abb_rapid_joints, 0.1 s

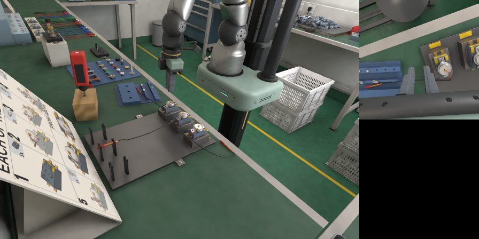R joints 10 12 15 142 -8 26 25, 348 21 99, 0 -1 -100, 24 97 0, 16. Torso joints 464. Base. Camera 772 632 503, -50 -63 -60, -82 57 8
MoveAbsJ [9.7,12.3,14.7,142.0,-7.8,26.1,25.4], vmax, fine, tool0;
g_MoveTo 16.0;
Set_torso [464.4];
Set_base [0.0,0.0,0.0];

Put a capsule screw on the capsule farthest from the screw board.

MoveAbsJ [17.1,11.7,12.6,142.7,-6.9,26.2,15.5], vmax, fine, tool0;
